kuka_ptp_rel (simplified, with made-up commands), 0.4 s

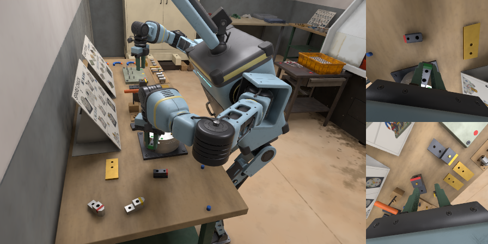R joints 115 85 -66 120 99 -107 78, 379 -433 183, 0 -1 -100, -67 -74 0, 39. L joints 124 44 -93 121 -87 89 -44, 427 174 93, -1 1 -100, 86 -50 -1, 20. Torso joints 379. Base. Camera 563 896 661, -28 -80 -53, -95 29 8

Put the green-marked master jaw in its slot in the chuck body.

R: PTP_REL {A1 -0.39, A2 0.03, A3 -0.32, A4 0.02, A5 -0.27, A6 0.42, A7 -0.09}
L: PTP_REL {A1 -1.17, A2 -0.01, A3 -0.53, A4 -0.38, A5 -0.89, A6 -0.81, A7 -0.40}
L: GRIP(14.9)
SET_torso({t1 2.6})
